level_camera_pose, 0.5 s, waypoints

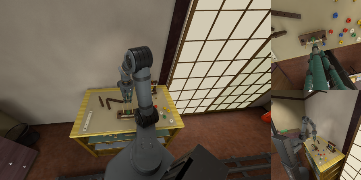R -62 636 524, 0 100 0, 81 0 58, 32. Base. Camera 867, 0 70 71, 100 0 0
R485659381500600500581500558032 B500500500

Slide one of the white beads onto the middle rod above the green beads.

R483677381500600500581500558001
